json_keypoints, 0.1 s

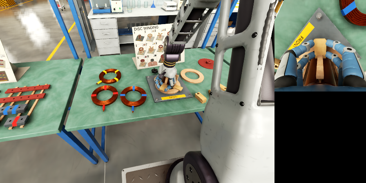R 753 -66 907, -1 1 -100, 71 71 0, 26, tips 19 -21 146, 18 21 146, -18 21 146, -18 -21 146. Base. Camera 295 176 1374, 68 -12 -72, -17 -99 0
{"arm": {"points": [754.1, -67.2, 1026.9, 737.2, -82.7, 906.9, 769.7, -50.1, 907.0], "thumb": [18.7, -21.0, 145.7], "index": [18.4, 21.1, 146.0], "middle": [-18.4, 20.8, 145.9], "ring": [-18.4, -21.2, 145.9]}, "base": [0.0, 0.0, 0.000]}

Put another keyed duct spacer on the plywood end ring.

{"arm": {"points": [753.8, -67.2, 1012.9, 742.4, -77.5, 892.9, 764.6, -55.2, 893.0], "thumb": [18.7, -4.9, 139.0], "index": [18.4, -3.4, 136.1], "middle": [-18.4, -3.5, 136.1], "ring": [-18.4, 4.1, 135.2]}, "base": [0.0, -0.2, 0.000]}
